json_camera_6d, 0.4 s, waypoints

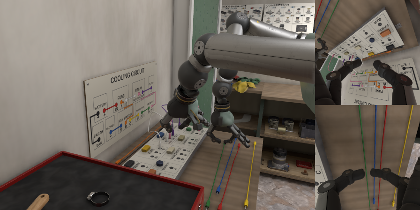R 272 161 1056, 8 96 27, 93 3 -36, 9, tips 0 -14 129, 23 101 131, 0 12 131, -23 100 131. L 60 72 815, -13 64 76, -93 19 -31, 24, tips 0 22 145, 23 -102 129, 0 -20 146, -23 -102 129. Base. Camera 544, 1 -96 -29
{"right": {"position": [0.272, 0.161, 1.056], "rotation": [0.354, -0.279, 0.893, 0.932, 0.026, -0.361], "gripper": 0.009, "thumb": [0.000, -0.014, 0.129], "index": [0.023, 0.101, 0.131], "middle": [0.000, 0.012, 0.131], "ring": [-0.023, 0.100, 0.131]}, "left": {"position": [0.060, 0.072, 0.815], "rotation": [0.341, 0.748, -0.570, -0.931, 0.186, -0.313], "gripper": 0.024, "thumb": [0.000, 0.022, 0.145], "index": [0.023, -0.102, 0.129], "middle": [0.000, -0.020, 0.146], "ring": [-0.023, -0.102, 0.129]}, "base": [0.000, 0.000, 0.000]}

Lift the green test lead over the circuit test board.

{"right": {"position": [0.272, 0.204, 1.069], "rotation": [0.356, -0.278, 0.892, 0.932, 0.030, -0.362], "gripper": 0.009, "thumb": [0.000, -0.014, 0.129], "index": [0.023, 0.103, 0.129], "middle": [0.000, 0.013, 0.131], "ring": [-0.023, 0.104, 0.128]}, "left": {"position": [0.060, 0.072, 0.815], "rotation": [0.341, 0.748, -0.570, -0.931, 0.186, -0.313], "gripper": 0.024, "thumb": [0.000, 0.021, 0.145], "index": [0.023, -0.103, 0.129], "middle": [0.000, -0.020, 0.146], "ring": [-0.023, -0.103, 0.129]}, "base": [0.000, 0.000, 0.000]}
